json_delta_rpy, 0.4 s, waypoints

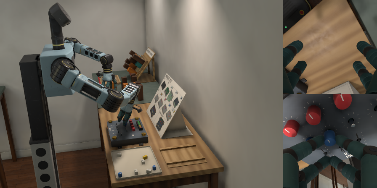R 369 -3 72, -33 11 -94, -48 -87 7, 12, tips 18 -14 130, 19 15 131, -19 6 128, -19 -6 128. L 329 333 156, 0 0 -100, 60 80 0, 80, tips 19 48 131, 19 -48 131, -19 -47 131, -19 47 131. Base. Camera 181 -1826 902, 16 93 -34, 98 -18 -4

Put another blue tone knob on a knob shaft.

{"right": {"position": {"x": 0.0, "y": 0.0, "z": -4.4}, "rotation": {"roll": 0.4, "pitch": -0.4, "yaw": -0.1}, "grip": 0.00, "thumb": {"thumb_x": 0.0, "thumb_y": 9.0, "thumb_z": -3.3}, "index": {"index_x": 0.0, "index_y": -16.5, "index_z": -7.5}, "middle": {"middle_x": 0.0, "middle_y": -6.1, "middle_z": -3.5}, "ring": {"ring_x": 0.0, "ring_y": 6.1, "ring_z": -3.6}}, "left": {"position": {"x": 0.2, "y": 0.4, "z": -0.2}, "thumb": {"thumb_x": 0.0, "thumb_y": 0.2, "thumb_z": 0.0}, "index": {"index_x": 0.0, "index_y": 0.3, "index_z": -0.4}, "middle": {"middle_x": 0.0, "middle_y": -0.4, "middle_z": 0.0}, "ring": {"ring_x": 0.0, "ring_y": 0.4, "ring_z": 0.0}}, "base": {"forward": 0.1, "left": -0.1, "turn_left": 0.0}}
